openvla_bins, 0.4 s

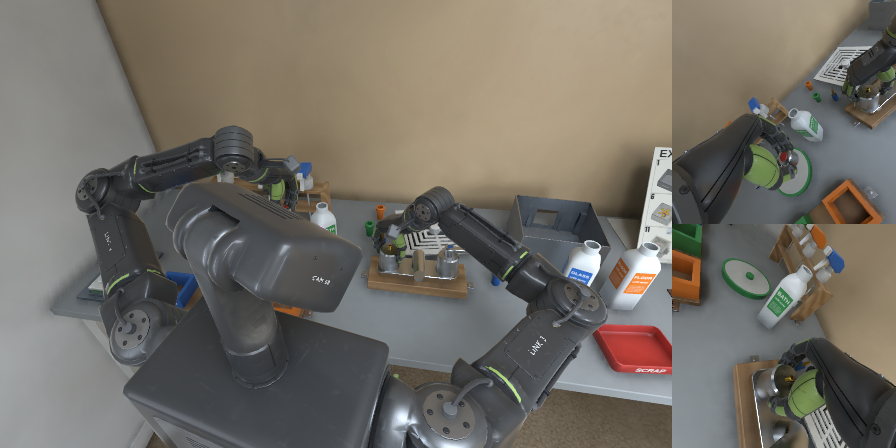R 138 75 913, 6 79 61, -63 -44 63, 46, tips 15 16 124, 23 76 125, 6 76 125, -10 40 63, -21 39 57. L -115 -34 808, 6 79 61, -36 58 -73, 17, tips 15 -28 125, 25 -60 125, 6 -61 125, -10 -43 56, -22 -41 51. Base. Camera 716, -5 -79 -61

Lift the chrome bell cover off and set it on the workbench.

128 121 122 128 128 128 82 128 128 128 128 128 128 128 127 128 128 128 125 128 128 126 128 128 128 128 128 128 7 128 128 128 128 128 128 128 128 128 128 128 128 128 128 128 128 128 128
